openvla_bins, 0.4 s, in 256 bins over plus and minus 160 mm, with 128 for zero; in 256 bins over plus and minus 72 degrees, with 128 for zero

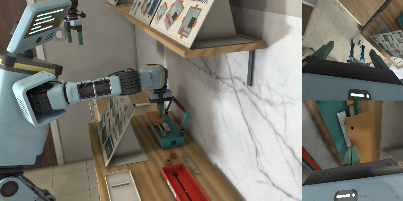R 50 67 1635, 4 93 38, -97 13 -21, 1. L -425 -331 1782, 5 92 38, 67 25 -70, 110. Base. Camera 799, -5 -92 -38

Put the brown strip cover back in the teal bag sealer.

128 130 133 128 128 128 1 128 128 128 128 128 128 255 128 128 128
